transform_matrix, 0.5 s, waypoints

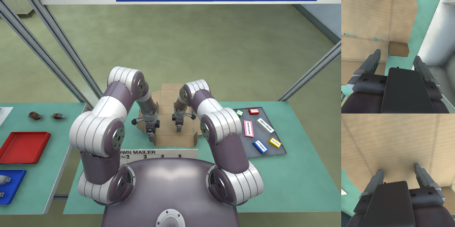R 461 -55 18, 0 0 -100, 100 -2 0, 86. L 359 108 102, -13 1 -99, -99 2 13, 94. Base. Head 0 58. Camera 10 0 884, 53 0 -85, 0 -100 0
right matrix: 0.019 1.000 0.001 0.461 1.000 -0.019 -0.001 -0.055 -0.001 0.001 -1.000 0.018; gripper: 0.086
left matrix: -0.022 -0.992 -0.127 0.359 -1.000 0.021 0.007 0.108 -0.004 0.127 -0.992 0.102; gripper: 0.094
base: 0.000 0.000 0.000
head: 0.001 1.013

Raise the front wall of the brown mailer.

right matrix: 0.020 1.000 0.001 0.461 1.000 -0.020 -0.001 -0.055 -0.001 0.001 -1.000 0.005
left matrix: -0.022 -0.990 -0.141 0.351 -1.000 0.021 0.008 0.108 -0.005 0.141 -0.990 0.042
head: 0.001 1.011
